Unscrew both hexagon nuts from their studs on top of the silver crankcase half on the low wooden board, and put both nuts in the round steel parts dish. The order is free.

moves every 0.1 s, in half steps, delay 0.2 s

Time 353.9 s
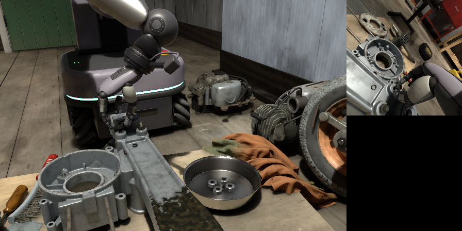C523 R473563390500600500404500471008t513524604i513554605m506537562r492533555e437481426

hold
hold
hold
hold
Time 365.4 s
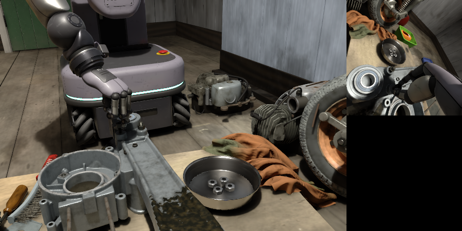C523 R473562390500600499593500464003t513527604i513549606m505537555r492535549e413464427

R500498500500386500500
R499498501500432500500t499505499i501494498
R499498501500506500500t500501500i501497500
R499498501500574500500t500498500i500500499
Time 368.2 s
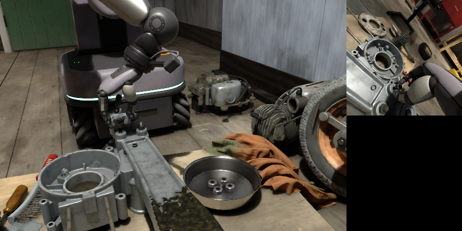C523 R473562390500600500403500474005t513527604i513551606m506537562r492533555e439479427

R500498503499454501500t501504499i501493498m500500499
R499498501499408501500t500506498i501491497m500500497r500500498
R499498501499372501500t500507498i501491497
R499498501500356500500m500500497r500500497
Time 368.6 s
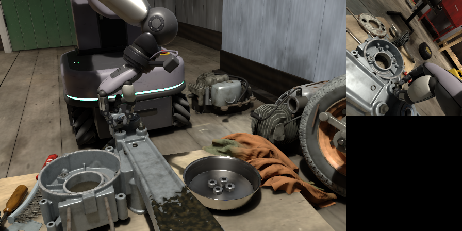C523 R472562390500600499409500459003t513527604i513550606m506537561r492534555e438476427

R499498501501352501500m500500497
R497498503501350501500r500500498
R499498501501350501500i501493498m500500497r500500498
R499498501500350500500
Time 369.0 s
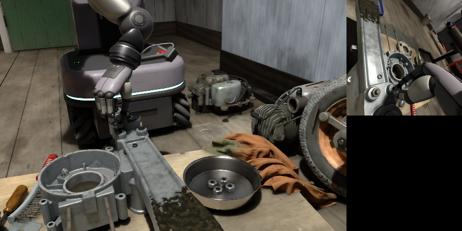C523 R472562390500600500465500406003t514527604i513549605m506537557r492534552e427467427

R499498501500350500500e414482506
R499498501500350500500t498507498m500500498r500501499
R499498499500350500500
R500498497500350500500
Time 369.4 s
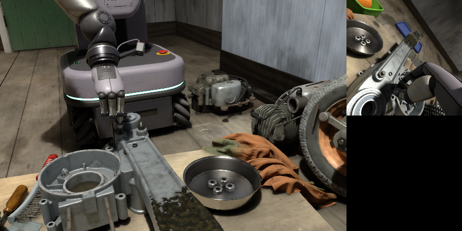C523 R472562390500600500546500411003t514528604i513550606m506537555r492534550e414462428

R499498496499350499500t499505498i501491497r500501499
R500498497499350501500
R500498497499350501500
R500498497499356501500e558560482
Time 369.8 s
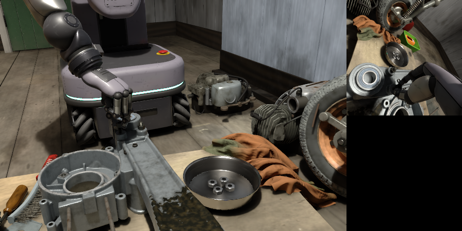C523 R473562390501600500596499474003t513527604i513549606m506537554r492535549e413463428

R499498499500386500500
R499498499500432500500t500505499i501494498
R499498499500506500500t500501500i501497499
R499498499500574500500t500498500i500499500
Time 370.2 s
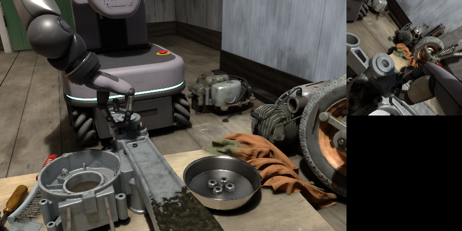C523 R473562390500600500592500540003t513528604i513550606m506537554r492535549e421471425

R500498500500624500500t500497500i500501500
R500498500500646500500t500496500i499502499
R500496500500654500500i500501499
R497496500500654500500
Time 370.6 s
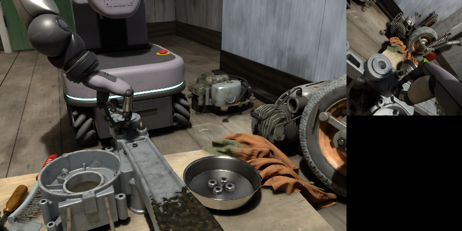C523 R473562390500600500600500492007t512525604i513552606m506537554r492535549e415465427

R497498503500652500500t500501500i500502500m500500501r500500501e486498503
R496498501500652500500m500498503r500499503
R497500503500652500500m500499506r500499504
R497498503499652501500t500500501r500499504
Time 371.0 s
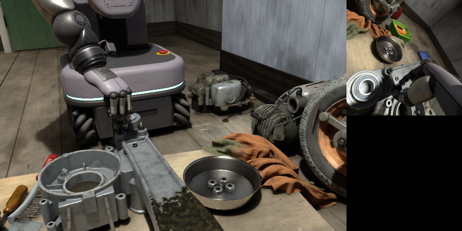C523 R473562390501600500560500420008t512524604i513554605m506536555r492535550e412462428

R499498501499650501500r500499504
R499498501499650501500m500500502
R500498500499650501500e586546497
R500498503500652503500m499500502
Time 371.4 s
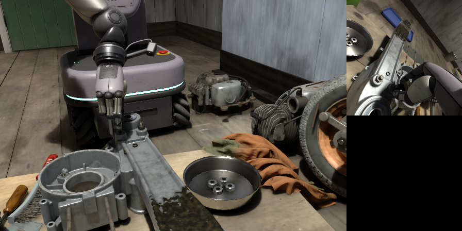C523 R473562390501600500482500402008t512524605i513555605m506536560r492533555e423465427

R500498503501652501500
R499498504501644501500m500501501
R500500506501604501500m500501501
R501500504501558501500
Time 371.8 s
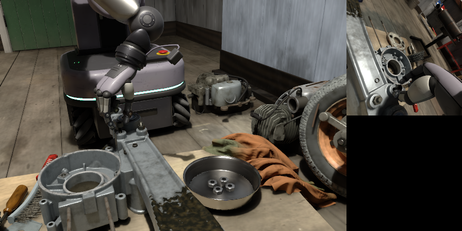C523 R472562390501600500415500448008t512524605i513555605m505536562r492533555e436475427

R501498501500522500500
R500498500
hold
hold
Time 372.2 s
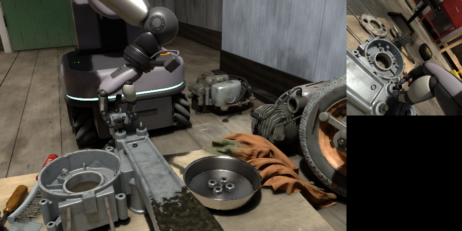C523 R473562390500600500404500471009t512524605i513555605m505536562r492533555e439478427

R500498500500506500500t500506500i500495500
R500498500500510500500
Ri500495500
R499498501500494500500t501505499i501497499
R499498501499452501500t501508497i501494497m500500497r500500498
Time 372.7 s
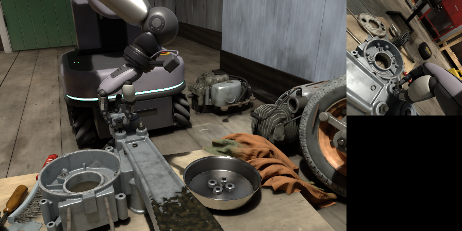C523 R473562390500600500403500474004t512528605i513551606m505537562r492533555e439479427

R497498503499408501500i501494498
R497498503499374501500t501509497i501492498r500500497
R497498503500358500500m500500497
R499498501500352500500i501493498r500500498
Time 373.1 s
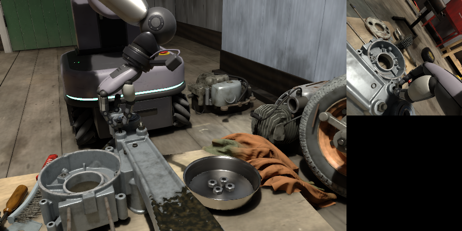C523 R472562390500600499414500449003t513528605i513550605m505537560r492533553e435474427

R499498501500350500500t499510497m500500497r500500498
R499498501500350500500
R499498501501350501500e407474505
R499498499501350501500m500500498r500501498
